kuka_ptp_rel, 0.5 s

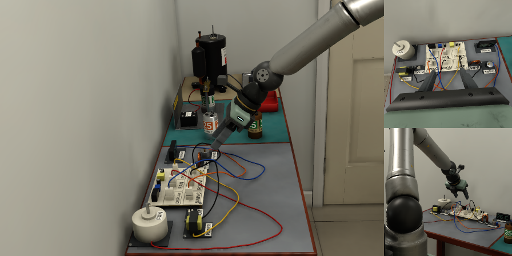R joints -48 40 -43 102 60 14 -33, 676 150 150, 63 0 -77, 0 -100 0, 60. Torso joints 476. Camera 590 1291 700, 12 -91 -41, -99 -9 -8

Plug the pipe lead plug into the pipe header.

END
